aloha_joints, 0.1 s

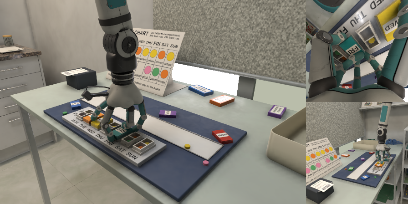R joints -3 50 119 5 11 -7, 476 22 42, 1 2 -100, 100 10 1, 50, tips 0 -53 146, 111 -36 130, 13 19 147, -12 19 146, 10 3 129. Torso joints 896. Base. Camera 151 -469 383, 61 69 -40, 75 -66 -1
[-0.044, 0.866, 2.072, 0.079, 0.195, -0.130, 0.31, 0.000, -0.053, 0.146, 0.111, -0.036, 0.130, 0.013, 0.019, 0.147, -0.012, 0.019, 0.146, 0.010, 0.003, 0.129, 0.896, 0.000, 0.000, 0.000]

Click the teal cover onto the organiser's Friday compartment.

[-0.045, 0.857, 2.080, 0.069, 0.192, -0.120, 0.22, 0.000, -0.044, 0.146, 0.113, -0.036, 0.129, 0.014, 0.017, 0.147, -0.017, 0.017, 0.148, 0.002, 0.000, 0.137, 0.895, 0.000, 0.000, 0.000]
